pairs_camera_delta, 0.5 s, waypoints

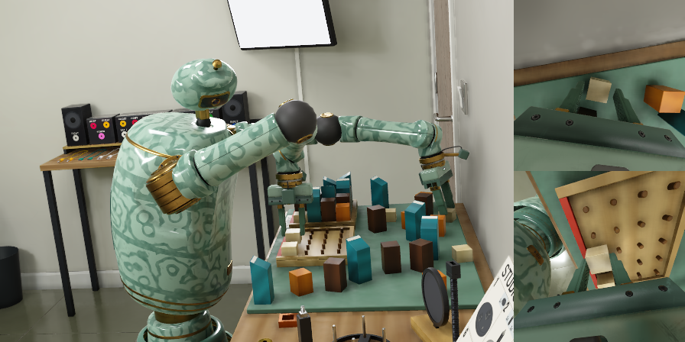R 94 155 1819, 8 99 10, 98 -6 -18, 37. L 524 101 1942, 31 95 9, -53 24 -81, 54. Base. Camera 638, -10 -97 -23

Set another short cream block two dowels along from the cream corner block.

R: position x=+1 y=+16 z=+4 rotation rx=+0.0 ry=+0.0 rz=+0.0 grip=-10 | L: position x=+1 y=+6 z=+2 | base forward=+0 left=+0 turn_left=+0.0
